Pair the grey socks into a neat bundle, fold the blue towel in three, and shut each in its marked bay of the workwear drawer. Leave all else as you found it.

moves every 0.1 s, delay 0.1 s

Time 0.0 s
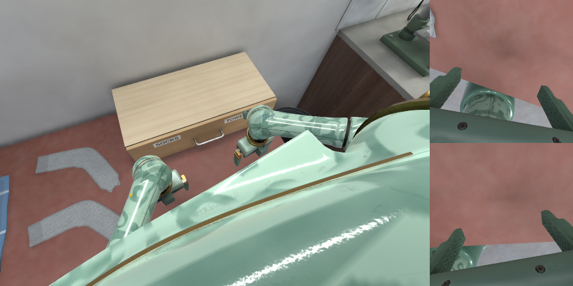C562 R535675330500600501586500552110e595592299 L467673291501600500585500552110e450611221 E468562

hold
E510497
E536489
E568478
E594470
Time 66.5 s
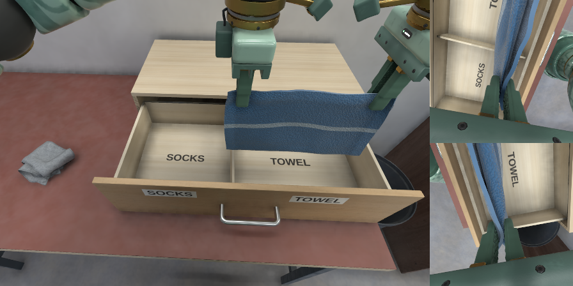C552 R570561318500600500504500600010e625529276 L514562320500600499496499400008e446521306 E500552

B499487499
B499490499
B499493500
B499496500
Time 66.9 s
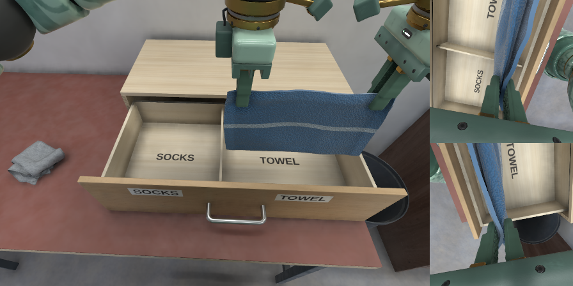C552 R570561318500600500504500600010e624529276 L514562320500600499496499400008e445521306 E500552

hold
hold
hold
hold
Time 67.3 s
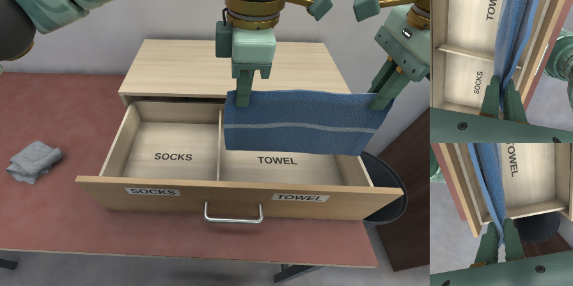C552 R570561318500600500504500600010e624529276 L514562320500600499496499400008e445521306 E500552

hold
hold
hold
hold
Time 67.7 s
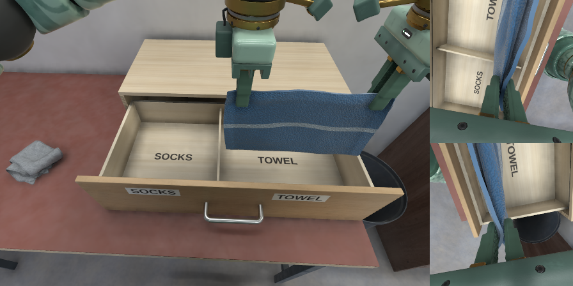C552 R570561318500600500504500600010e624529276 L514562320500600499496499400008e445521306 E500552

hold
hold
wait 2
R500501498 L501501498
R504506489 L504506489
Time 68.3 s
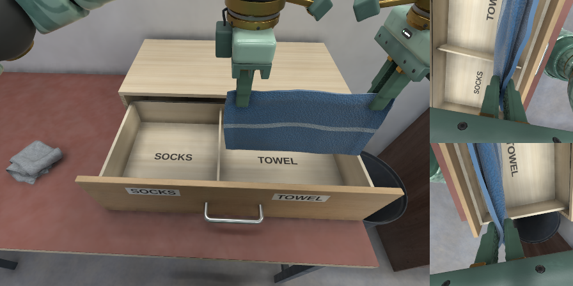C552 R570561318500600500504500600010e624529276 L514562320500600499496499400008e445521306 E500552

R508514478 L508514480
R510522471500501500500 L510521473501501500500
R510528470 L510527471
R506534477 L507535478
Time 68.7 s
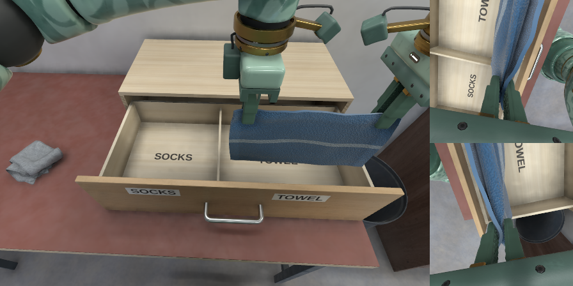C552 R572568310500600501504499600010e629533270 L517568313500600500496500400008e446523306 E500552

R503540488 L503541489
R501541504 L501541505e500536503
R501539518 L501539518
R501536526 L501536526
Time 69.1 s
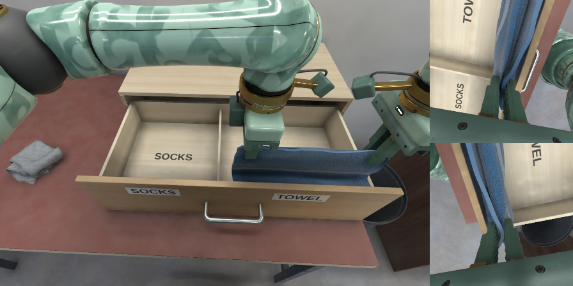C552 R574586306500600500504500600010e632543265 L519586309500600500496500400008e447539308 E500552

R501535529 L501535529
R501534530 L500534530
R501534531 L500534531
R500533531 L501533532
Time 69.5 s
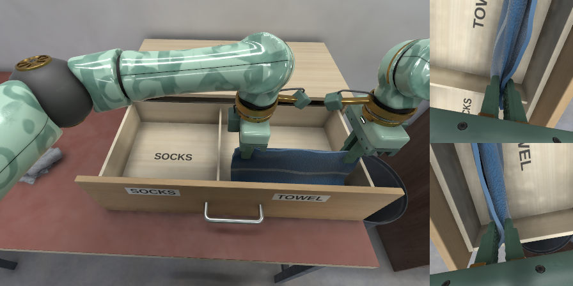C552 R575600317500600499504501600010e629549269 L520600320500600499496499400008e449548307 E500552

R500532532 L501533532
R501531531 L501531532
R501529529 L501529529
R501524524 L500524524
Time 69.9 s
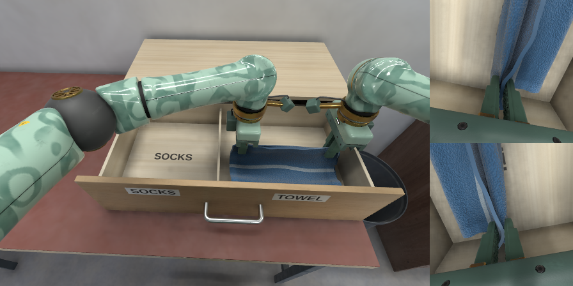C552 R576614330500600499504501600010e622558276 L521615333500600499496499400008e454558304 E500552

R500517519501500500510 L500517519501500500507
R500508513501500500505 L500508513
R500501508500501500510 L500501509501500499515
R499499506 L500499507
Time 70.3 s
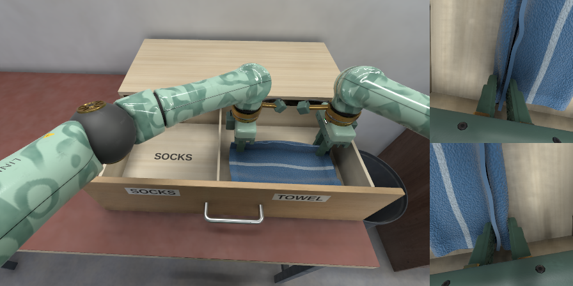C552 R576623339500600500504500600016e617562279 L521623341500600499496499400015e461561302 E500552

R499497506501500500500 L500497506
R500488507 L500488507
R501476507 L500476507
R500463501 L500463501
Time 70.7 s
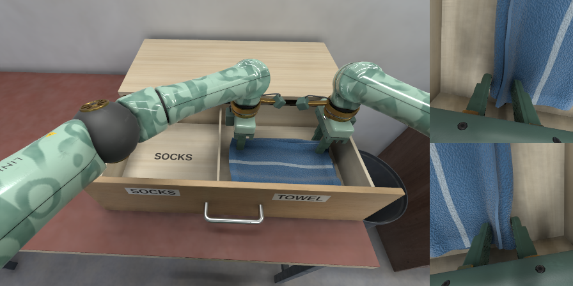C552 R576621342500600500505500600030e615562281 L521621344500600500496500400030e462560302 E500552

R499453495 L500454494
R500446490 L499447489
R499446487 L499445487
R500450487 L499449488
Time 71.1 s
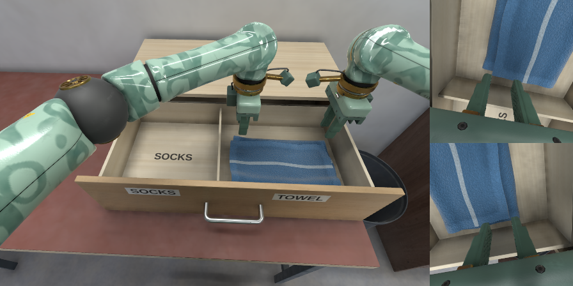C552 R576602341500600501505499600030e618552282 L521602343501600500496500400030e459551305 E500552

R500459489 L500459489
R500476494 L500476493
hold
R500499500
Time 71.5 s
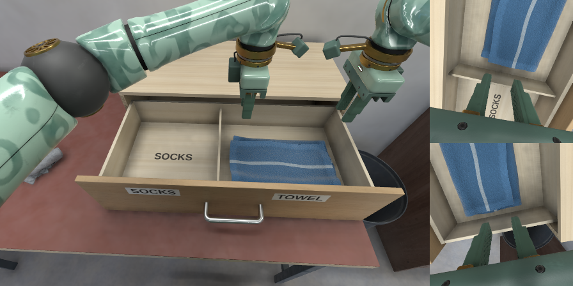C552 R576585337500600501505499600030e621543281 L521585339501600500496500400030e456541307 E500552

hold
hold
hold
hold
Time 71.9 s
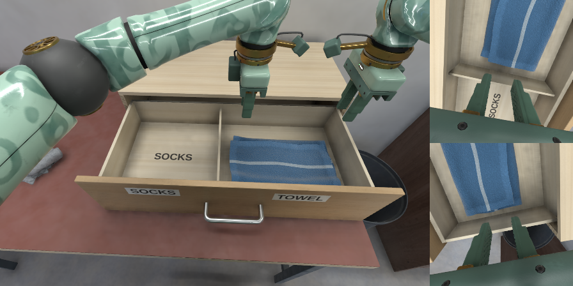C552 R576585336500600500505500600030e621543281 L521585339500600500496500400030e457540306 E500552

R500500499 L501499499
L501499499
hold
hold
R489499490500500500497 L482501499500495500506
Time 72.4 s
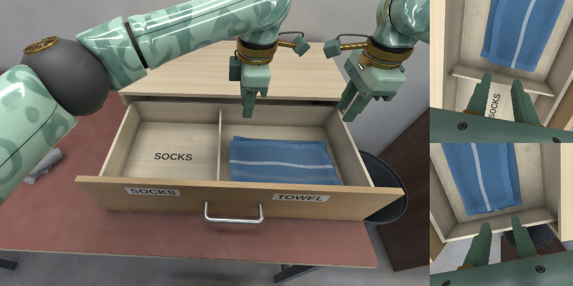C552 R576585336500600500505500600030e621543281 L521585339500600500496500400030e457540306 E500552

R477499480 L462502499500489500514
R467498472500500500497 L446502499500484500500
R462499468500500500492 L439502498500481500508
R461500466 L437503497500481500500
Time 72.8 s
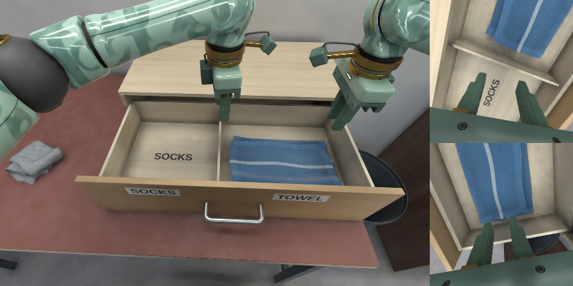C552 R563585326500600501505499600019e620541282 L501586339501600501517501402052e436540308 E500552

R460499466499500500496 L436503497499480500508
R459499465 L436503498499480500500
R459499465500500500496 L436503498499480500508
R459499465e477496519 L435503498500480501500e450502477
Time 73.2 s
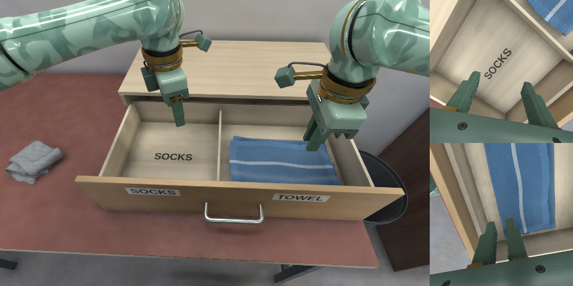C552 R548585313500600500505500600010e616539286 L477588338501600500542500409068e417540304 E500552

R459499465 L435503498500480501508
R459500465 L435503498499480500500
R459500465499500500489 L436503497499480500508
R459501465 L437503497500480501500
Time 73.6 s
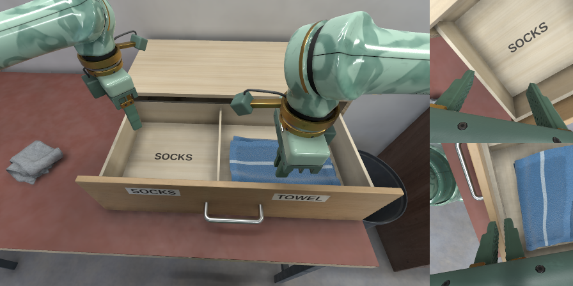C552 R530585298501600501505499600000e604536295 L449589338501600500567499426084e396540293 E500552

R461505466 L437504498500480501510
R467517471e461511515 L437507498500479500500
R475529479 L439511497500479500500
R486533488 L440515496500487501500
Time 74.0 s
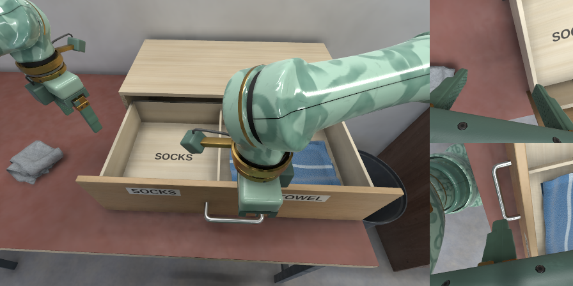C552 R515591285501600500505500600000e586535304 L422592337501600501586499450094e381541279 E500552

R495528496 L442519495500496501500
R499516499 L443523495
R500505500 L445527494
L448528494500500500500
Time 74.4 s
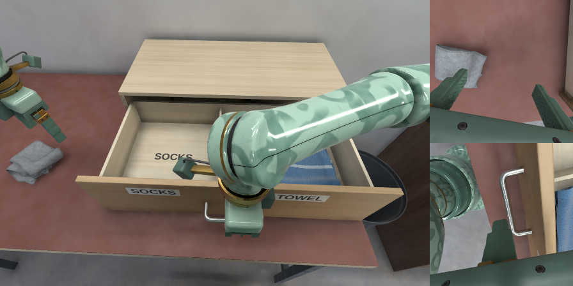C552 R512600283501600500505500600000e581545305 L393603335500600500590500457094e372545266 E500552

L454526495
L463522496
L473516496500500501500
L486508498
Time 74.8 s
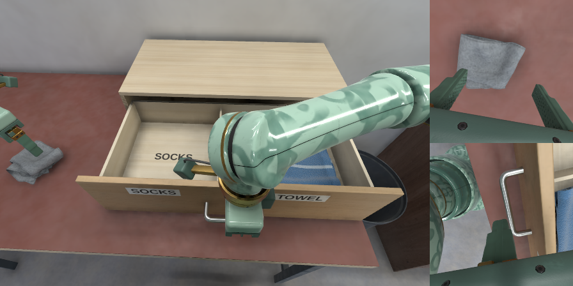C552 R513600283500600500505500600000e581545305 L378612334501600500590499457094e371547262 E500552

hold
L500499500
hold
hold
hold
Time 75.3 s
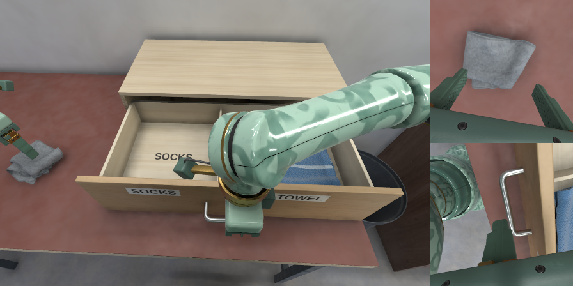C552 R513600283500600500505500600000e581545305 L375614333500600500590500457094e371548262 E500552

L501499500
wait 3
L498512503500500500483
L497525505
L497532503
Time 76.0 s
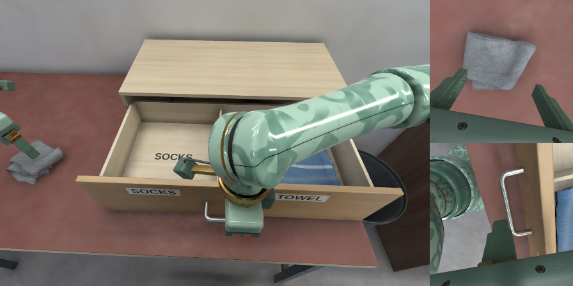C552 R512600283500600500505500600000e581545305 L375616334500600500590500457094e371548263 E500552

L498532501
L499527500
L500520500501500500490
L500510499500500500490
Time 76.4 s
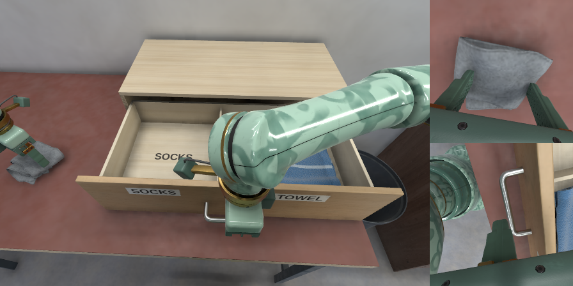C552 R513600283500600500505500600000e581545305 L374630335500600500590500457067e374554266 E500552

R500500499 L500503498500500500490
L500503498500500500490
L500503498500500500490
L500502497499500499490
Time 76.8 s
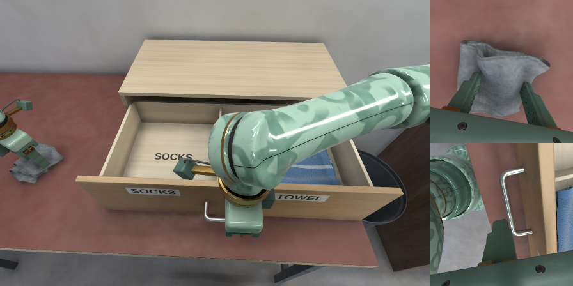C552 R512601283500600500505500600000e581545305 L374631335500600501590501457057e374554265 E500552

L500502497499500499490
L500502498499500500490
L500502497499500500490
L500502497500500499490
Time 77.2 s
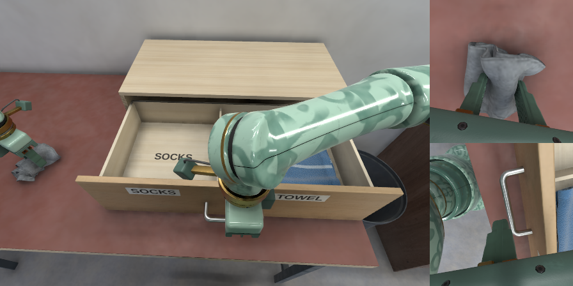C552 R512600283500600500505500600000e581545305 L374631335500600501590501457039e374554265 E500552

L499502497500500499490
L499502497499500500490
L500502498499500500490
L500502498499500500490
